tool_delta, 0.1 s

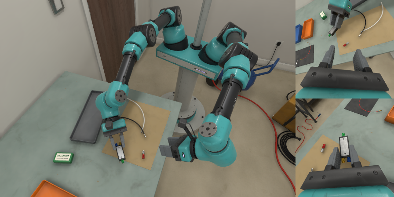R -118 707 323, 25 57 -78, -94 -4 -33, 27. L 77 634 287, -78 55 30, 57 42 71, 52. Camera 773, 0 78 63, 100 0 0

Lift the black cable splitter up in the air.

R522480483507501485473 L500500500
